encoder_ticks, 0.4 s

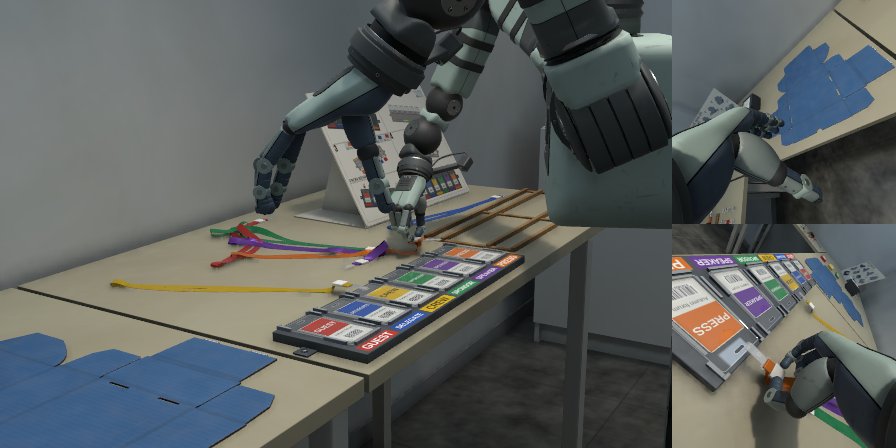R joints 145 45 -25 116 -17 -31 -106, 343 -324 26, -11 4 -99, 36 93 0, 7, tips 14 24 91, 15 51 92, 5 37 54, -8 34 49. L joints 155 2 -86 120 -71 -21 -35, 327 456 271, 0 0 -100, -100 0 0, 81, tips 13 10 103, 18 -89 104, 3 -90 105, -11 -90 102. Torso joints 664. Base. Camera 173 1155 427, 20 -95 -24, -98 -20 -2
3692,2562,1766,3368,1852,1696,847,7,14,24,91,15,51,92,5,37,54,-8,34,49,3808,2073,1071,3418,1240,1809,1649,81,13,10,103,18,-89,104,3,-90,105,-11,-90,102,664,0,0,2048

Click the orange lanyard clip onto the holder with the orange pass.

3681,2557,1822,3300,1853,1702,877,0,15,31,88,16,44,89,5,38,53,-8,36,47,3807,2072,1072,3418,1241,1809,1650,81,13,10,103,18,-89,104,3,-90,105,-11,-90,102,664,0,0,2048
